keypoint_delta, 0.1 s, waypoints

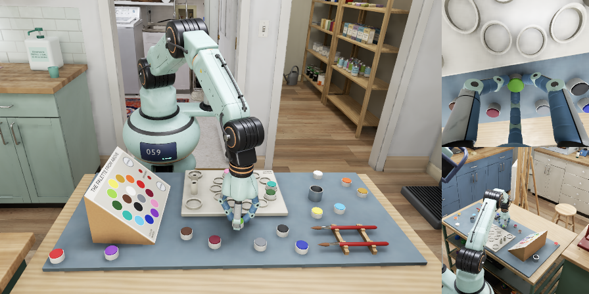R 61 558 668, 0 100 -1, 80 -1 -61, 25, tips 0 -20 145, 19 10 145, -18 10 146. Base. Camera 591, 1 45 89, 100 -3 0

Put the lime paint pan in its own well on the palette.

R505487504510500492487500511t500510496i486493494m514492493 B499501500
